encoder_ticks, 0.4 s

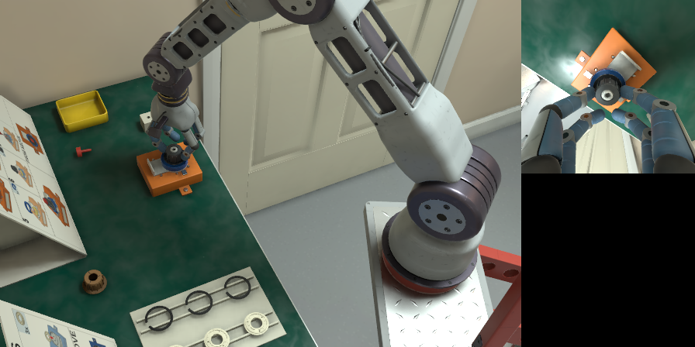R joints 29 40 103 -5 37 -3, 771 -283 69, -2 -4 -100, 92 -38 -1, 33, tips 18 -25 147, 18 24 146, -18 13 143, -18 -12 143. Torso joints 400. Camera 659 693 1165, -5 -64 -77, -100 0 6
2378,2506,3220,1993,2467,2018,33,18,-25,147,18,24,146,-18,13,143,-18,-12,143,400

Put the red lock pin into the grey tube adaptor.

2376,2480,3206,1997,2508,2027,48,18,-32,147,18,32,146,-18,30,146,-18,-29,146,400
